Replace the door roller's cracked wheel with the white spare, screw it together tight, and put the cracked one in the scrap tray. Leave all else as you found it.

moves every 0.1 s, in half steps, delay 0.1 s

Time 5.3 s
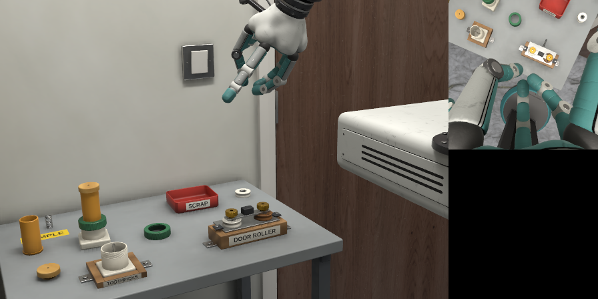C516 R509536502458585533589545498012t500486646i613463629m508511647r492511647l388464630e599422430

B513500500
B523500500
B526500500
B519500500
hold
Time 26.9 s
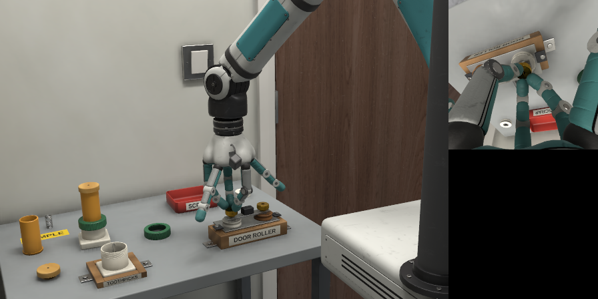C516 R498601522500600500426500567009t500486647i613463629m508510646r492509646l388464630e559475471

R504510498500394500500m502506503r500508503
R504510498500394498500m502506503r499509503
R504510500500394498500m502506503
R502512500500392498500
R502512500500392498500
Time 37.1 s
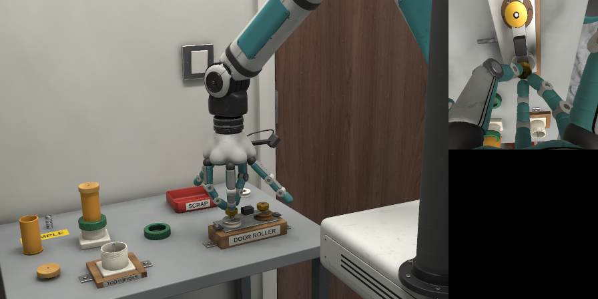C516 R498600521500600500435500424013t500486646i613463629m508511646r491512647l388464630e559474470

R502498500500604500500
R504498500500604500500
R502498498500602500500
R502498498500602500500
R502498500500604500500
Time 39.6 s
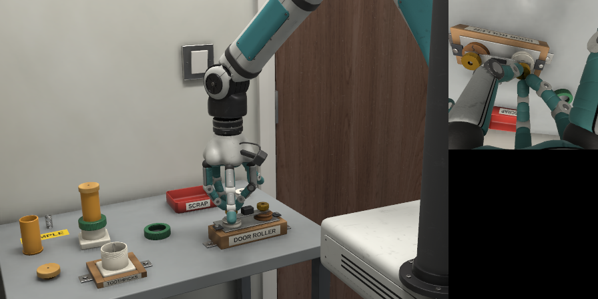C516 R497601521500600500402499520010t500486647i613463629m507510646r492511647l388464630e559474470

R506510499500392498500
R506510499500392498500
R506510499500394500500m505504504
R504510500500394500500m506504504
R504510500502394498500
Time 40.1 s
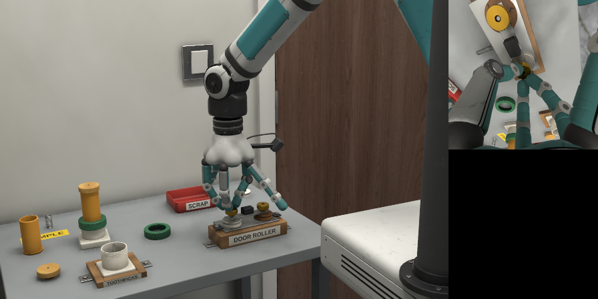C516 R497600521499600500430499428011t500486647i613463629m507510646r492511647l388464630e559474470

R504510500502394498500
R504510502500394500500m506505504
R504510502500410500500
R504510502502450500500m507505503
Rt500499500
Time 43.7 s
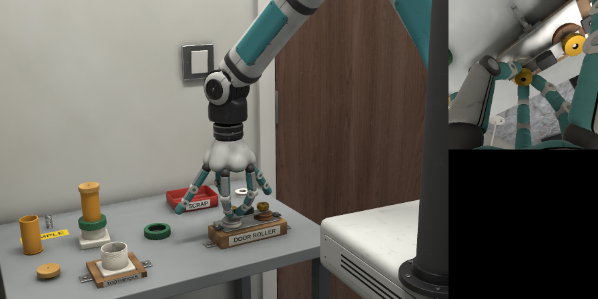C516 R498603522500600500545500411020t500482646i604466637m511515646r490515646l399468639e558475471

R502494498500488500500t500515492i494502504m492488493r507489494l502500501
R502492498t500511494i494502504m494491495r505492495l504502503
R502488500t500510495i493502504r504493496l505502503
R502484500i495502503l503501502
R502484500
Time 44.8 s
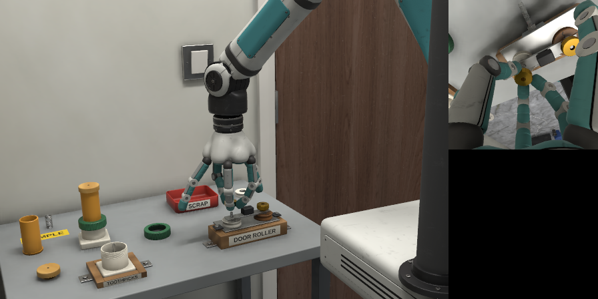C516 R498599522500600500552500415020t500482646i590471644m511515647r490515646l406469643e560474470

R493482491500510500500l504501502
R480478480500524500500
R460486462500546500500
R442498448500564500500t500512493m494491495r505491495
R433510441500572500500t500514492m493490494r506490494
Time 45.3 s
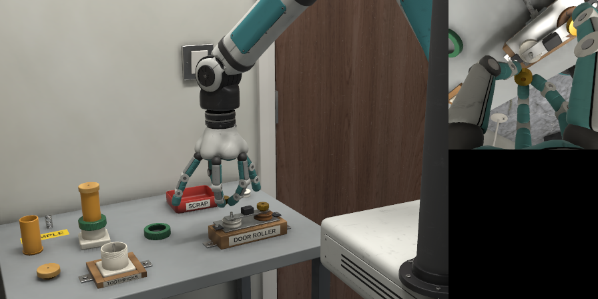C516 R492596517500600500534500406020t500482646i589471645m511515646r490515646l410471645e559474468

R434524443500572500500t500515491m492489493r506489493
R447548453500560502500
R464568466500544502500
R482566482500524502500t500514492m493488493
R495552494
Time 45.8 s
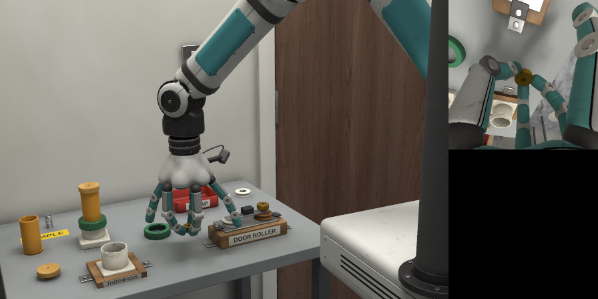C516 R476607503500600500477500403020t500483646i589471645m511515647r490515646l411471645e546480467

R502538498
R504528498500500500500t500512494m494490495r505490495
Rt500510495m495492496r504492496
R502502500
hold
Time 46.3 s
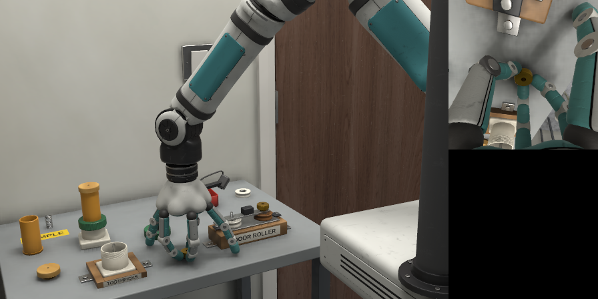C516 R475617502500600500474500404020t500482646i589471645m511515647r490515646l411471645e541484469

hold
Rt500507496m496494497r503494497
R502500500t500502499m499498499r501498499
Rt500499500m500501500r500501500
hold
Rm501501500r499501500
R504496498t500500499m501501500r499501500
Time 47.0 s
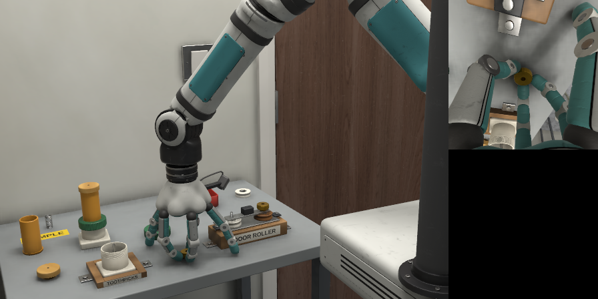C516 R475618503500600500474500404023t500480647i589471645m511516647r489516647l411471645e541484469

R504480498t500497500m503503500r498503500
R506460501500502504500t500495500i509497495m503505500r497503500l491497495
R521448510510508515500t500496500i513495492m502503500r498503500l487496492
R540442520517514528500i513495492l487496492
R562442534522520542500i513496491l487496491
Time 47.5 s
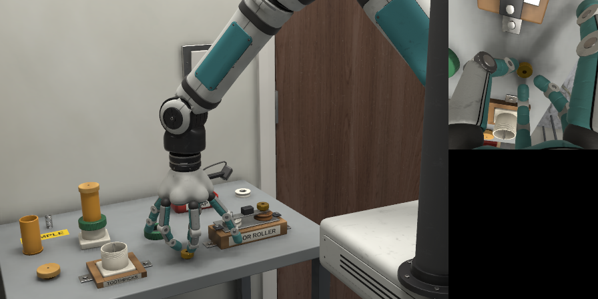C516 R477611504495600503471502404032t500476647i595469642m514520647r486519647l404469642e547479467

R579446546525526546500i510497493l490497492
R586454551517530532500i509497493l491497493
R584462554505532514500i506498495
R582472558489534493500
R583480560473532477500
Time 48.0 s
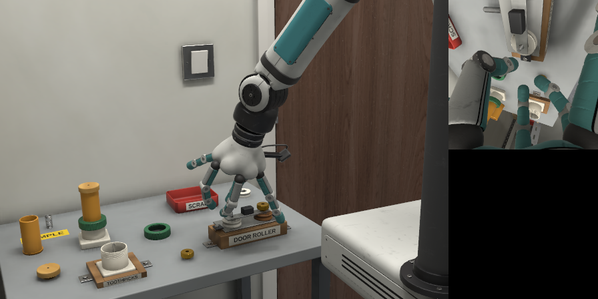C516 R496597517469592524447504415033t500476646i611464631m514520647r486520647l388463630e573467458

R572492555464528466500
R557502544462524462500
R535514527473514471500
R517522512488506485500
R508514501497502494500
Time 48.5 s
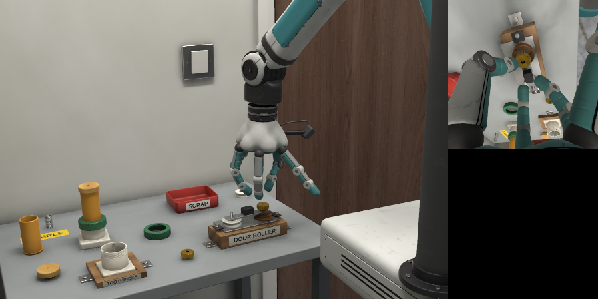C516 R514596529498600501429499430033t500476646i612463630m515520647r486520647l387463629e569471468

hold
R502498500
hold
hold
hold
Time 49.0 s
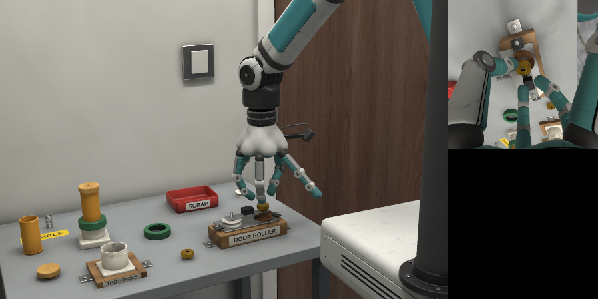C516 R515599529500600500428500431033t500476646i612463630m515520647r486520647l388463629e567472470

R502498498500544500500t500503500m497497500r502497500
R502498498500588500500t500507500m497495500r504494500
R502498500500600500500t500509500m496495499r503496500
R502498500500602500500t500505500m496495499r503495500
R504498498500602500500t500504500m497495500r503496500
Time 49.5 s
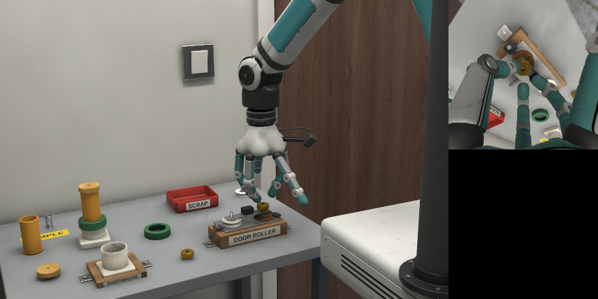C516 R514598529500600500403500476022t500482647i612463630m512516647r489516647l388463629e567472470

R504498498500602500500t500506497i499500501m496495497r504494497
R502498500500602500500t500501500i500500499m499499500r501498500
R502498500500602500500t500503498m498497498r502497498
R502500500500604500500t500511493i498501502m493491494r507491494l502501502
R504498498502604500500t500499500i502499498m501500500r501500500l500500499
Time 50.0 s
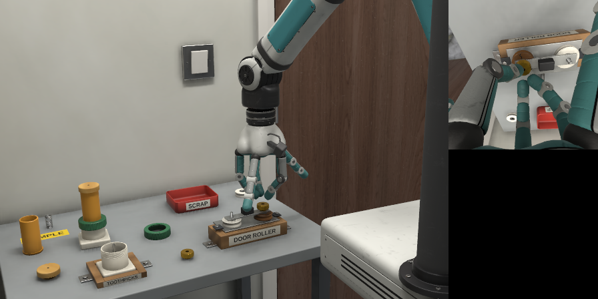C516 R514598529500600500426501567011t500487645i610464631m508511646r492511646l388463629e567472470

R504498498502602500500t500504498i501500499m497497498r503496497l501501501
R502498498500602502500t500508495i498500501m494493494r507493494l504501503
R502498500500602502500t500512493i495502504m492491493r508490493l506502505
R502498500500602500500t500492505i505498495m502505503r498505503l498499498
R502498500500602500500t500492505i508498493r498505503l496499497
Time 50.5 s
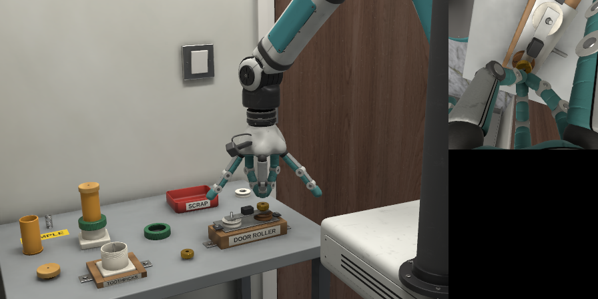C516 R514599529500600500515500599000t500495641i605466636m506505642r494505643l392465633e567472470

R502498500500602500500t500492505i507498494r498506503l495498496
R504498500500602500500i503499498m500503502
R504498498500602500500i504499496m500501501
R502498498500602500500
R502498498502602500500
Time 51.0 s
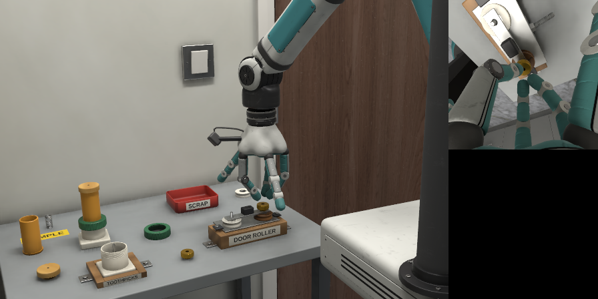C516 R515599529500600500590500543012t500486647i609465632m508512647r492511646l387463629e567472470

R502498500502602500500i502499498
R502498500500602500500
R504500500500598500500
R504514498500564500500
R504526498500518500500
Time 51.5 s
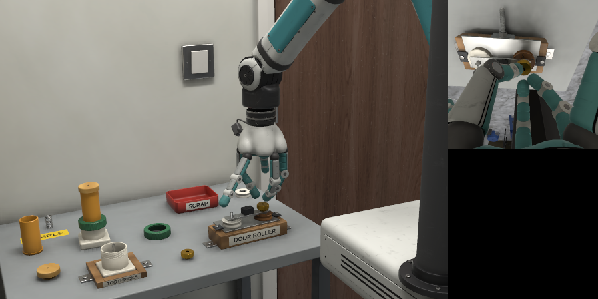C516 R514599529500600500586500450012t500486647i613463629m508511647r492511646l387463629e567472470

R502520500500464500500
R502506500500420502500
R504506498500398502500
R502506498500394500500
R502506498500394500500
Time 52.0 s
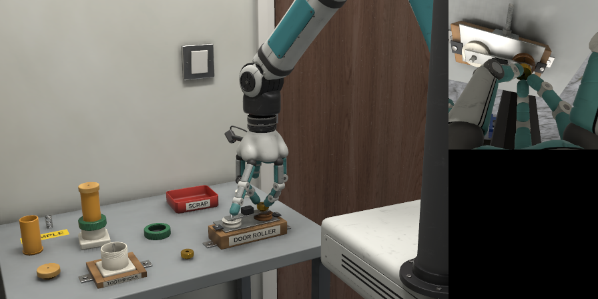C516 R515602529500600500599500487012t500487646i613463629m508512646r491511646l387463629e566472472

R504506498500394500500
R504506498500394500500
R504506498500394500500
R504506498500394500500t500498501m501498501
R504506498498394500500r501500501
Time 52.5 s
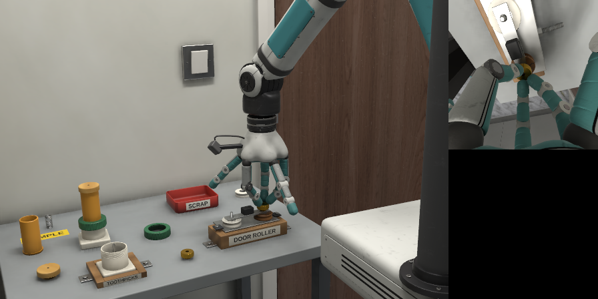C516 R514602529500600501565500576012t500487646i613463629m508512646r491511646l387463629e566472472

R504508498498394498500m502498500
R504508498500394498500
R504508496500394500500m502499500
R504508496498394500500
R504508498498394500500
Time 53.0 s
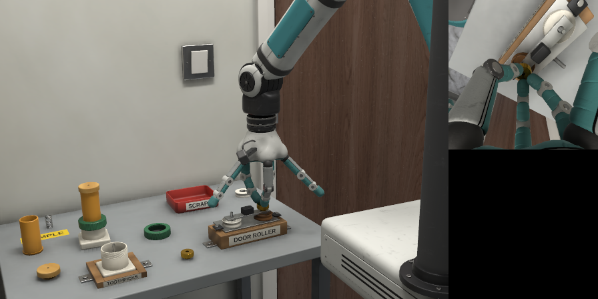C516 R514602530500600501472499596011t500486646i613463629m508511647r492511647l387463629e566472472

R504508498500394500500
R504508498500394500500m501500500r500501500
R504508498500394498500
R504508498500394498500
R504508498498394500500
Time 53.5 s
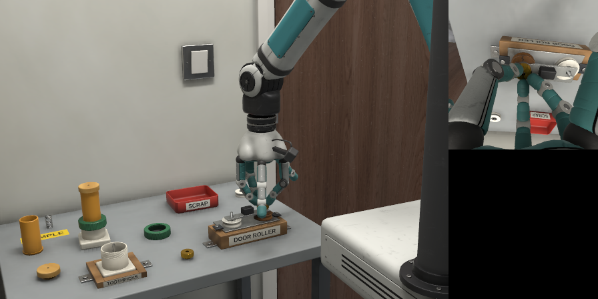C516 R514602530500600501404500529011t500486646i613463629m509511646r492511646l387463629e566472472

R504508498498394500500m501500501
R504508498500394500500r500501501
R504508498500394500500
R504508500500394500500
R504508500500394500500t500498502m501501501
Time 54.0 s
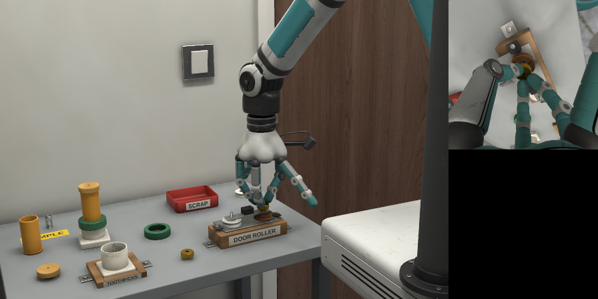C516 R514602529500600500424500435011t500486646i613463629m508511646r492511647l387463629e566472472

R504508500500394500500
R504508500500394500500
R504508500500394500500
R504510500500394500500t500497501r500501500
R504504500500416500500
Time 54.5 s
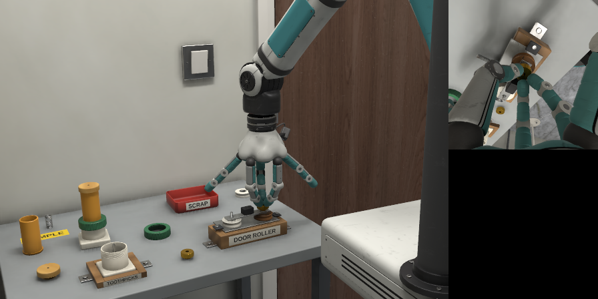C516 R514601529500600500513500401011t500487647i613463629m508511647r492511647l387463629e566472472

R504498498500460500500
R502494500m501501500
R502494500500498500500
Rt500500499r500499500
Rt500501499m499500500
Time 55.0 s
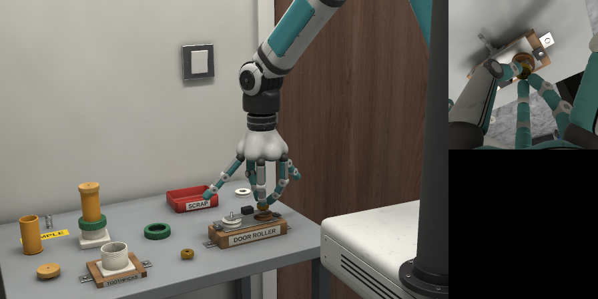C516 R515601529500600500548500412014t500484648i613463629m509512647r492512647l387463629e566472471

Rt500502499
R502498498500522500500
R502498500500566500500
R502498500500594500500
R502498500500602500500
R502498498500604500500
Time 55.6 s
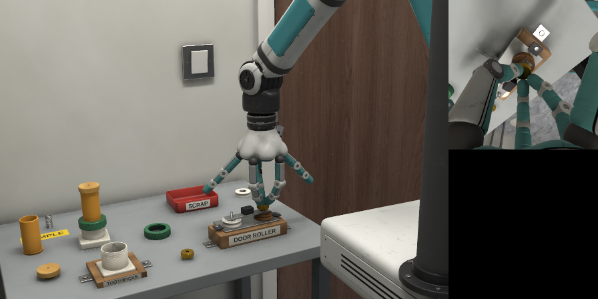C516 R515601529500600500508500400012t500486646i613463629m508512647r492511647l387463629e566472471

R504498498502604500500
R504498498502604500500
R502498500500604500500
R502498500500604500500
R502498500500604500500
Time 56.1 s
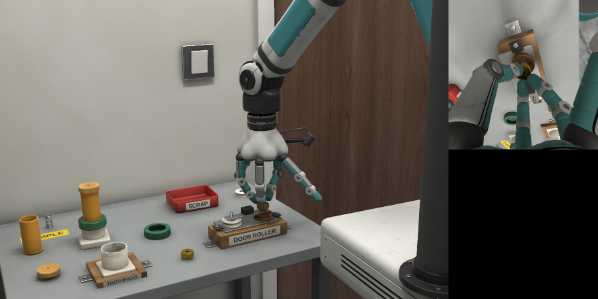C516 R515601529500600500420500439012t500486646i613463629m508512647r492511647l387463629e566472471

R502498498500602500500
R502498500500602500500
R502498500500604500500
R504500500500604502500
R504500498500604502500
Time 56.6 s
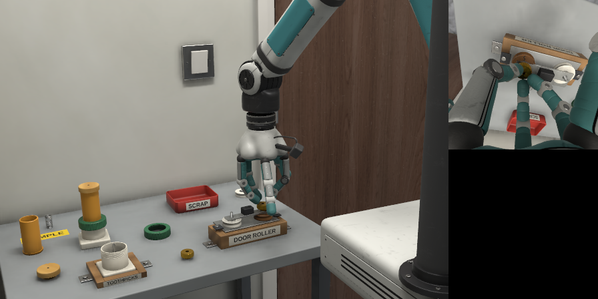C516 R514601529501600500406501533012t500486646i613463629m508512647r492511647l387463629e566472471

R502498498500604500500
R502498500500604500500
R502498500500604500500
R504498500500604500500
R502498498500602500500
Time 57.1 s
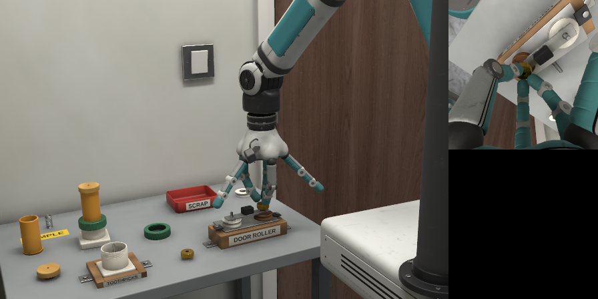C516 R515601529500600500477500597012t500486646i613463629m508512647r492511647l387463629e566472471

R502498498500602500500
R502498500500604500500
R504498500500604500500
R504498498502604500500
R502498498502604500500
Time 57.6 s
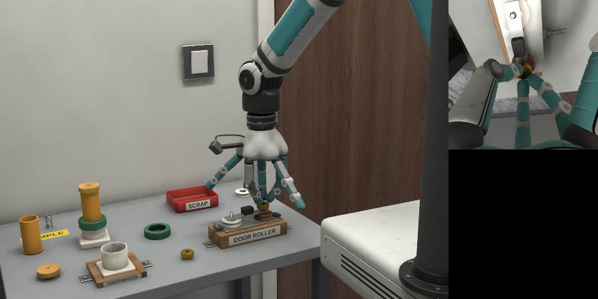C516 R515601529500600499569500572012t500486646i613463629m508512647r492511647l387463629e566472471

R502498498500604500500
R502498500500604502500
R502498500500604500500
R504498500500602500500
R502500500500592500500
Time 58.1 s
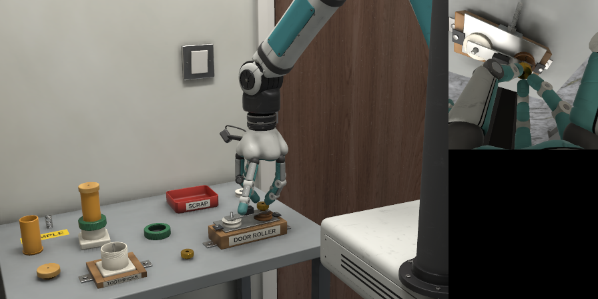C516 R515601529500600500598500481012t500486646i613463629m508512647r492511647l387463629e566472471

R502506498500556500500
R502510498502508500500
R502510500502454500500
R502508500500412500500r499501501
R502508502500396500500r499502502
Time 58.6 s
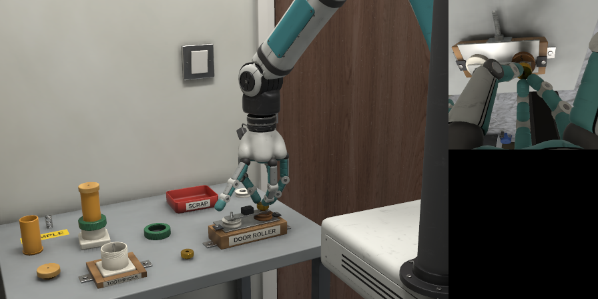C516 R515601529500600500589500454010t500486646i613463629m508512647r493509645l387463629e566472472

R502508502500394502500m501499500r499503502
R502508500500394502500
R502508500500394500500r498504503
R500508500500394500500t500499501
R500508500498392500500r498505503
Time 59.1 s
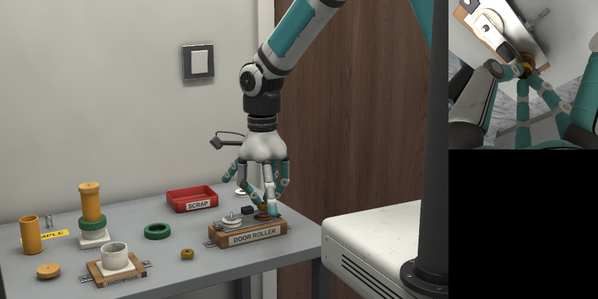C516 R515601529500600500588499548010t500486646i613463629m508512647r493509645l387463629e566472472

R502508500498392502500
R502508498500394502500m501499500r498506504
R502508498500394500500
R502508498498394500500r498507504
R502510498498394500500
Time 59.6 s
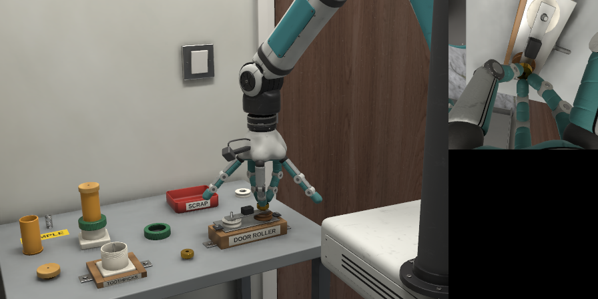C516 R515601530500600501507499600011t500486647i613463629m509511647r492509646l387463629e566472471

R502510498498394500500
R502510498498392500500m499500500r497508504
R502510496498392500500
R504510496498394500500
R504510496498394500500t500500499r497509505
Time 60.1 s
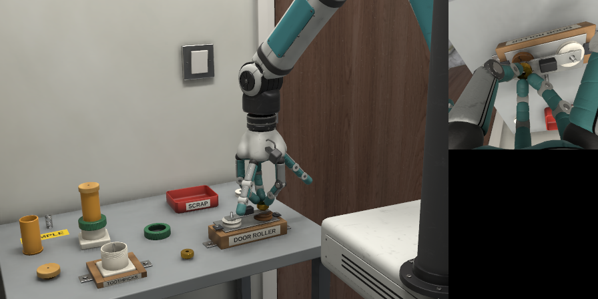C516 R514601530500600500420500560011t500486647i613463629m509511647r492509646l387463629e566472472

R504510498500394500500r497510505
R504510498500394498500
R504510496498394498500
R504510496498394498500m499500499r497511505
R506510497500394498500
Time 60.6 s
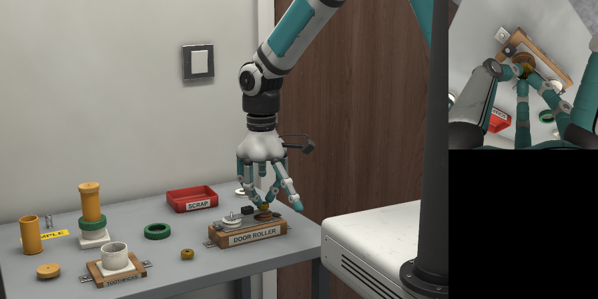C516 R514601530500600500406500466011t500486646i613463629m509511647r492509646l387463629e566472471

R506510497500392498500r497512505
R506510495498392498500
R506510497498394498500r496512505
R506510497500394500500t500500501r496512506
R506510497500394500500
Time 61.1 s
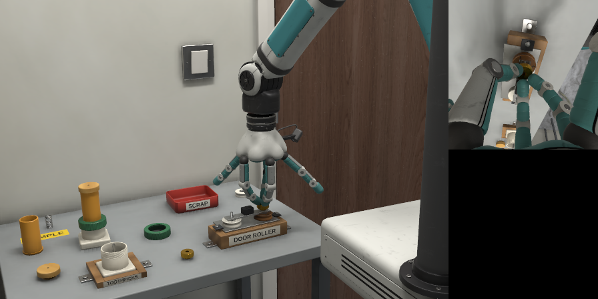C516 R514601530500600500477500403012t500486646i613463629m509512647r492510646l387463629e566472472

R506510497500394498500r496512506
R504504498500424498500
R506498497500468500500
R506496495m499498499
Rm500499500r498504502
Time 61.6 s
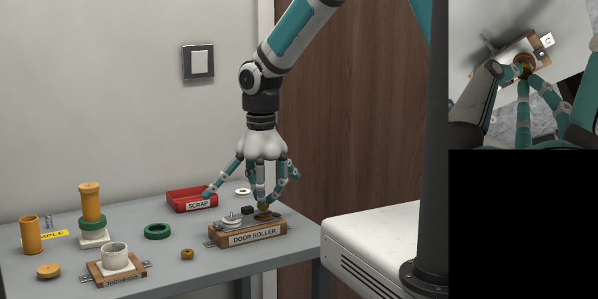C516 R514601530500600499548500412015t500486647i613463629m508512646r491515649l387463629e566472471

Rr502493497
R502498500r503491496
Rr503492496
R502498500500530500500
R502498500500574500500
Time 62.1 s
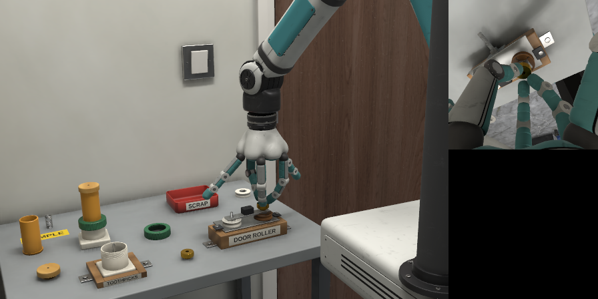C516 R515601529500600500548500412013t500486647i613463629m508511646r491513648l387463629e567472471

R502498500500598500500
R504498498500604500500
R504498498500604500500
R502498500500604500500
R502498500500604498500
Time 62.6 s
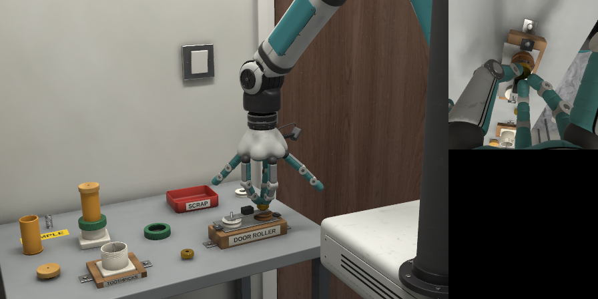C516 R515600529500600500464500407012t500486647i613463629m508511646r492511647l387463629e567472471

R502500500500602498500
R502500498500602500500
R502498498500604500500
R504496500500604500500
R502498500502604500500
